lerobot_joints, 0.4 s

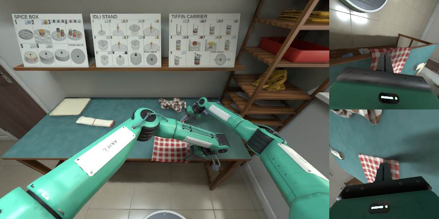R joints 60 26 -67 55 100 -67 -165, 736 -140 818, 1 62 -79, -1 -79 -62, 2. L joints 76 -23 -117 64 87 -103 90, 444 -135 815, 1 61 -80, 0 80 61, 2. Torso joints 670. Base. Head 0 42. Camera 140 -3 1467, 74 0 -67, 0 -100 0
{"right_j1.pos": 59.8, "right_j2.pos": 25.7, "right_j3.pos": -67.1, "right_j4.pos": 54.6, "right_j5.pos": 99.8, "right_j6.pos": -66.5, "right_j7.pos": -164.5, "right_grip.pos": 2, "left_j1.pos": 76.5, "left_j2.pos": -23.0, "left_j3.pos": -116.6, "left_j4.pos": 64.0, "left_j5.pos": 86.9, "left_j6.pos": -102.8, "left_j7.pos": 90.3, "left_grip.pos": 2, "t1.pos": 670.0, "forward.pos": 0.0, "left.pos": 0.0, "turn_left.pos": 0.0, "pan.pos": 0.0, "tilt.pos": 42.0}

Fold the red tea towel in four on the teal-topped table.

{"right_j1.pos": 59.8, "right_j2.pos": 25.7, "right_j3.pos": -67.1, "right_j4.pos": 54.6, "right_j5.pos": 99.8, "right_j6.pos": -66.6, "right_j7.pos": -164.5, "right_grip.pos": 0, "left_j1.pos": 76.7, "left_j2.pos": -22.7, "left_j3.pos": -116.5, "left_j4.pos": 64.5, "left_j5.pos": 87.0, "left_j6.pos": -102.9, "left_j7.pos": 90.5, "left_grip.pos": 0, "t1.pos": 670.0, "forward.pos": 0.1, "left.pos": 0.1, "turn_left.pos": 0.0, "pan.pos": 0.0, "tilt.pos": 42.0}
